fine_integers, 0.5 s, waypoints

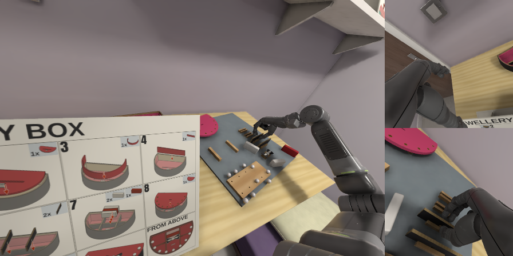R 378 -680 46, 8 0 -100, 100 -4 8, 14, tips 15 32 124, 24 61 125, 6 61 125, -10 41 66, -21 39 60. L 510 83 405, 0 0 -100, -100 0 0, 96, tips 15 12 123, 23 -106 124, 6 -106 125, -10 -40 67, -21 -39 60. Base. Head -38 22. Camera 230 -60 388, 57 -57 -59, -59 -78 19
37831,-67969,4599,22218,21377,895,1407,1543,3224,12398,2372,6141,12515,627,6121,12498,-991,4066,6623,-2125,3887,5968,51010,8350,40525,22204,-22204,-36,9600,1506,1229,12299,2322,-10555,12428,591,-10617,12531,-971,-3976,6651,-2099,-3902,5991,0,0,0,-6705,3871

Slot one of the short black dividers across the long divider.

37831,-67981,4662,22216,21377,892,396,1543,3624,12398,2378,5477,12527,629,5451,12509,-993,4066,6624,-2102,3889,5982,51015,8344,40525,22210,-22209,-14,9600,1504,1197,12309,2261,-10565,12424,545,-10618,12530,-977,-3982,6627,-2141,-3916,6016,-1,-1,2,-6701,3870
